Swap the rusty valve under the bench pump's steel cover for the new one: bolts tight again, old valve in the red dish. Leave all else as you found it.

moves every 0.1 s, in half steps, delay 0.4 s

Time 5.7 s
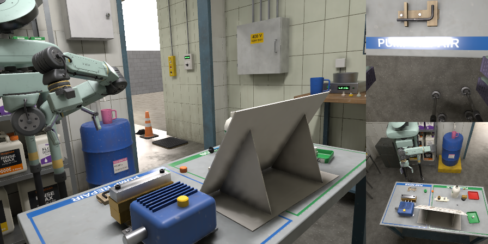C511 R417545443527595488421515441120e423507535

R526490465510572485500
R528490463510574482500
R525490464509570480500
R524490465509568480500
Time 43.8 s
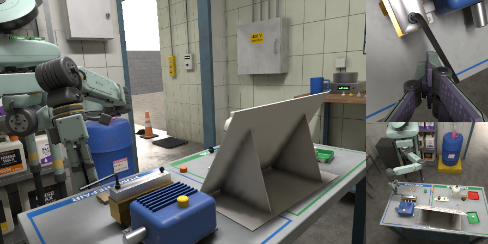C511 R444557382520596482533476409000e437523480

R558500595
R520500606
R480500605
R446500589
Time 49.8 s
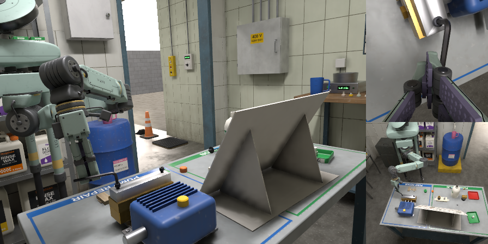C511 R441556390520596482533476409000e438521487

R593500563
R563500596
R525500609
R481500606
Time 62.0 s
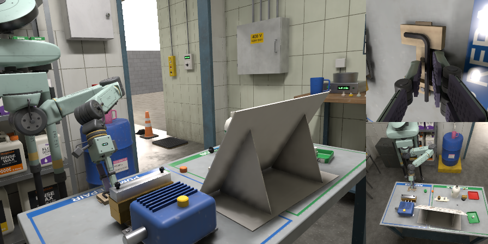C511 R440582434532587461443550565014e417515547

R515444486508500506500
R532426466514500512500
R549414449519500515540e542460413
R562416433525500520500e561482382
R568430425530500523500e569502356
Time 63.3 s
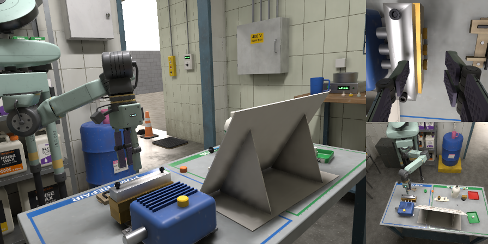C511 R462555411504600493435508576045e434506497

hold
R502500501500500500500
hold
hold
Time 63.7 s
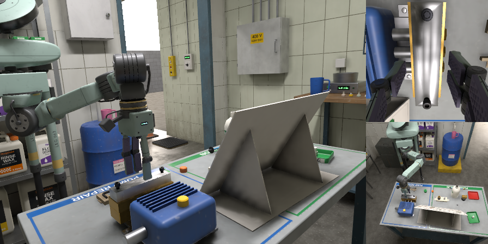C511 R468558402500600500435500576054e435509486

R500508500
R500514500
R502526501
R501532503
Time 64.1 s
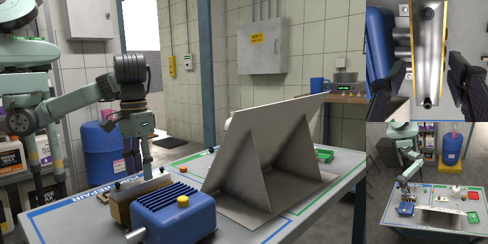C511 R469559402500600500435500576054e435509486

R499530502
R500520500
R500510500
hold
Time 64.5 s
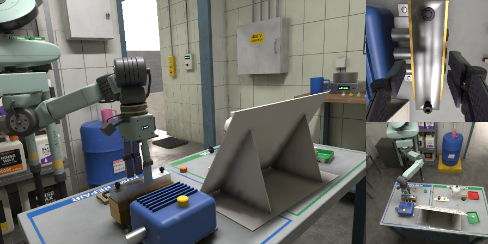C511 R469561402500600500435500576054e435510486

hold
R500498500500500500460
R500500500500500500460
R500500500500500500460
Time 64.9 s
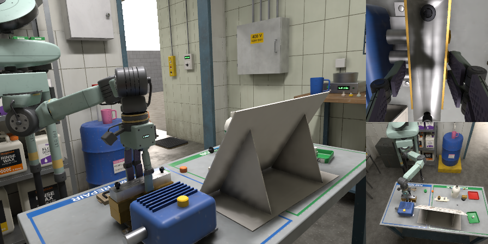C511 R469566403500600500435500576054e436512487

R500500500500500500460
R500500500500500500461
hold
hold
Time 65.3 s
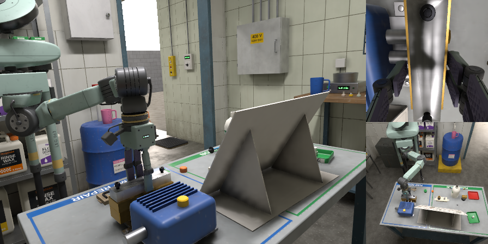C511 R469566403500600500435500576050e436512487

hold
R500498500
R500494500
R500488500
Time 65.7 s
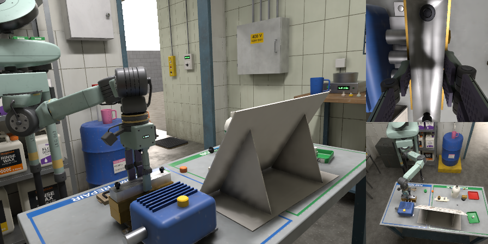C511 R469566403500600500435500576037e436512487

R500474500
R498460499
R498458499
R500460500
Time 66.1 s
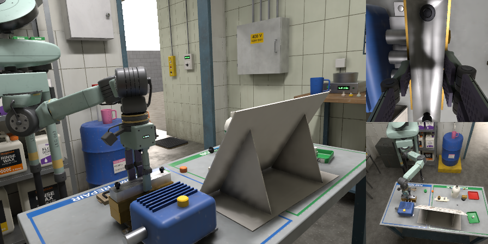C511 R469566403500600500435500576037e436512487

R500472500
hold
hold
hold
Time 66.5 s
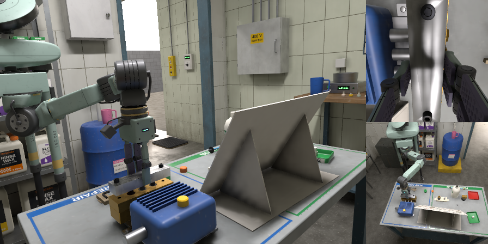C511 R469561403500600500435500576037e435510486

hold
R481492506
R460494509
R424494512
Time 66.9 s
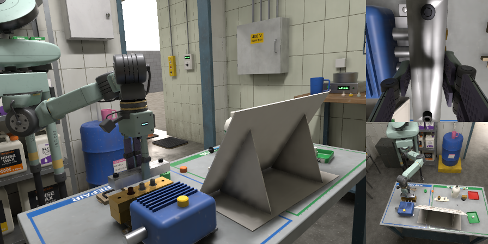C511 R469559402500600500435500576037e435509486

R398496511502500501500
R382504499
R389518485
R414540480500500500500
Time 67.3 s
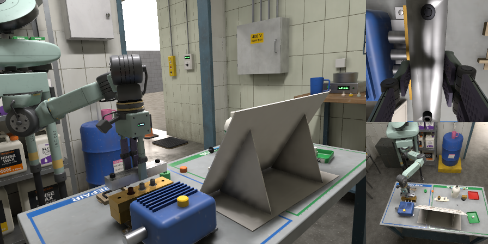C511 R465559403500600500435500576037e435508488

R444562483
R473574489
R492576494
R500558500
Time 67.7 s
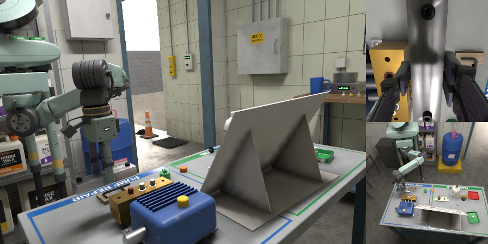C511 R444561403501600500435500576037e434506493

R499540502
R499520502
R498508499
R500500500
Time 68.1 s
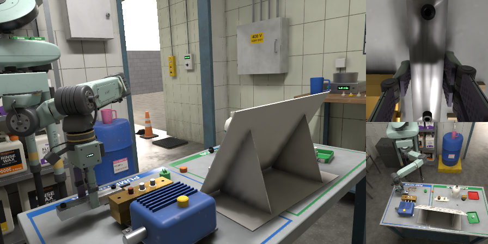C511 R436576401501600500435500576037e436512491

hold
hold
R502502501501500498512
hold
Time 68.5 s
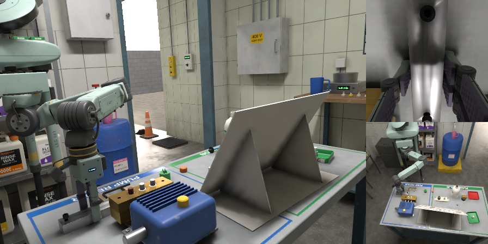C511 R436583401500600500435500576037e437515491

hold
hold
hold
hold
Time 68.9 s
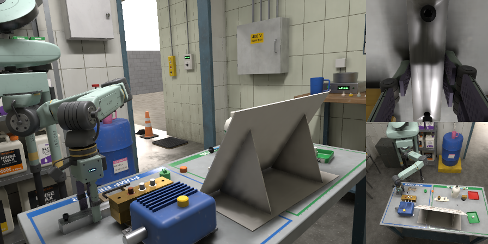C511 R436583401500600500435500576039e437515491

R499490502
R499472502
R500442500
R504412498
R520400499
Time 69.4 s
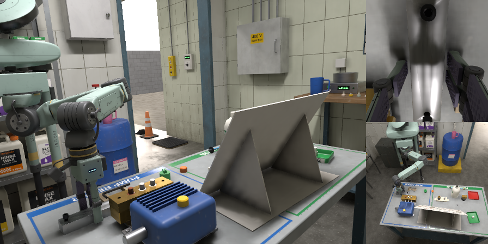C511 R436583401501600500435500576050e437515491

R547406503
R576428506502500501476
R601456508
R609482507500500500500
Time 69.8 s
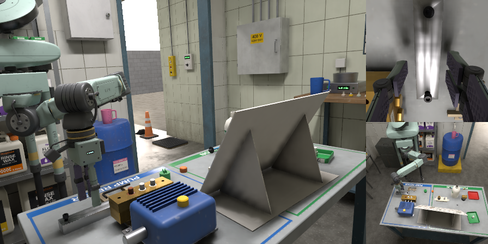C511 R437570401501600500435500576050e435510491

R602506506
R580516506
R554518503500500500500
R530514501
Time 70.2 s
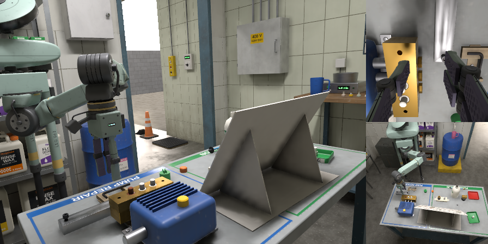C511 R450557402500600501435500576044e434506490

hold
hold
hold
hold
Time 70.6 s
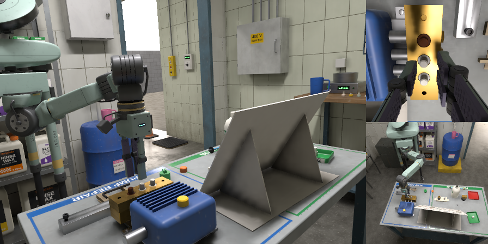C511 R468559403499600500435499576026e435509486

R495502494
R487504487
R476510479498500499500
R471516475
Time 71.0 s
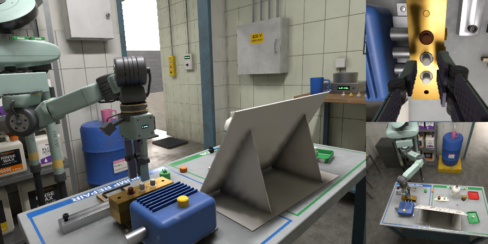C511 R469560403500600500435499576026e435510486

R477522480
R486526485
R495524494
R497516498
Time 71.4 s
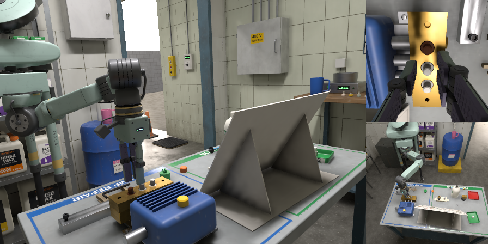C511 R465561400500600500435500576026e435510485

hold
hold
R500500500500500500474
hold
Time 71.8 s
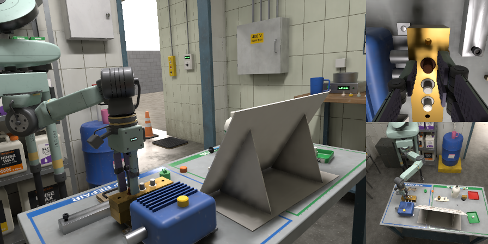C511 R463566397500600500435500576026e435512484

hold
hold
hold
hold
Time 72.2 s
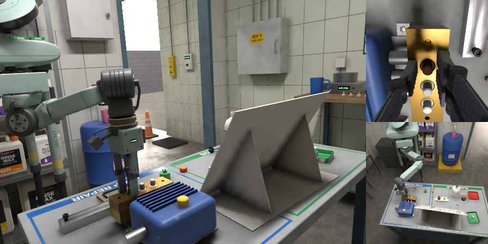C511 R462567397500600500435500576024e435512484

hold
hold
R500498500
R500492500
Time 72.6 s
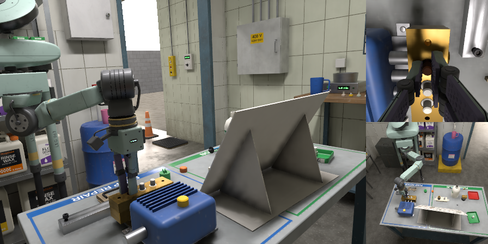C511 R462567397500600500435500576010e435512484

R500482500
R500464500
R500452500
R500452500
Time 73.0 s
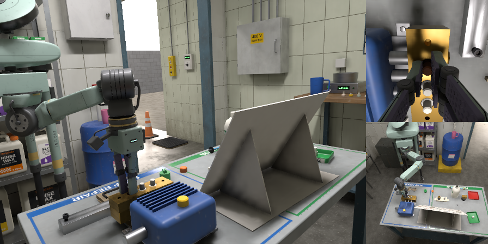C511 R462566397500600500435500576010e435512484

R500462500
R500478500
hold
hold
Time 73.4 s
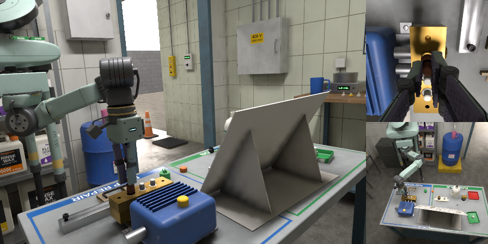C511 R463559397500600500435501576010e435509483

hold
R498484503499500497500
R494464508498500496500
R487434515495500494500
R480414525492500490500
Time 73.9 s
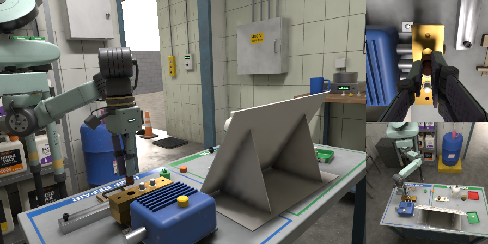C511 R463555397500600500435500576010e434507482

R470400540488500485500
R461398553488500482500e483466578
R456402562488500482500e481472584
R453406565488502482500e484484581
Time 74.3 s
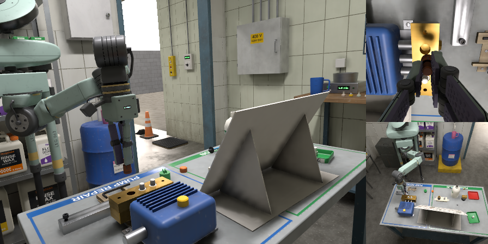C511 R461546399504600497435505576010e433503485

R454412563488502482500e485490572
R460418560488500485500e482492563
R470438545492500490500
R480458530495500494500
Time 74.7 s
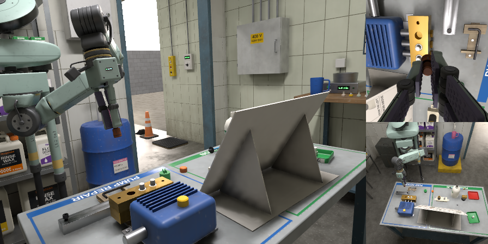C511 R454528409515598489436518575010e429495500

R489482512498500496500
hold
hold
hold
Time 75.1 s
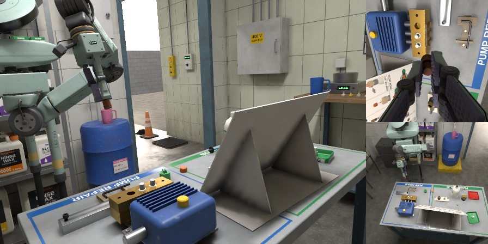C511 R446510421527594481440532573010e425492513

hold
hold
B501502500
B502504500
R502500501 B503507500
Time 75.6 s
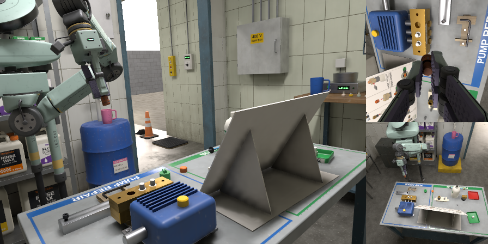C511 R445509422528594480440533573010e424492515

B504510500
B505513500
B506516500
B507519500
B508523500
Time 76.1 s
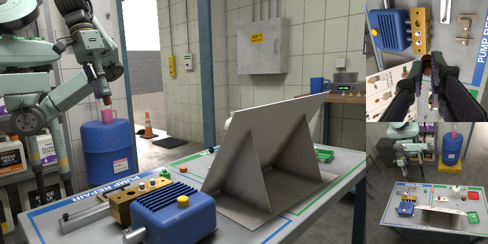C511 R446509423528594480440533573010e425492516

B509525500
B510528500
B512529500
B513533500
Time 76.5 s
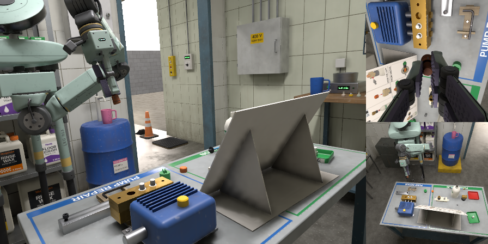C511 R451509426528594480440533573010e431492519

B514535500
B513536500
B514538500
B515540499
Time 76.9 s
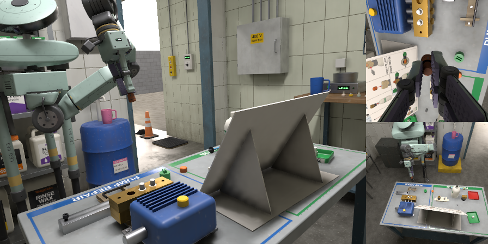C511 R461509433528594480440533573010e441492526

B517543499
B517544500
B517546500
B517546500
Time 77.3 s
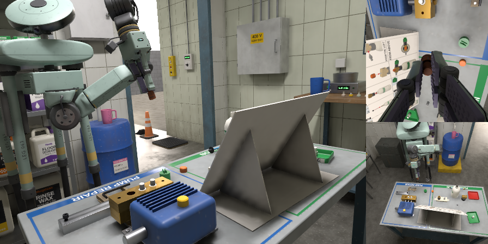C511 R475509441528594480440533573010e454492534

B518546500
B519548500
B519549500
B519549500
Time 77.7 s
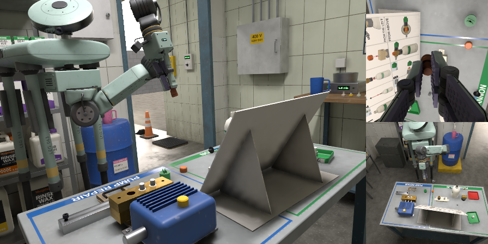C511 R491509451528594480440533573010e470492544

B518549500
B518548500
B518549500
B518548500
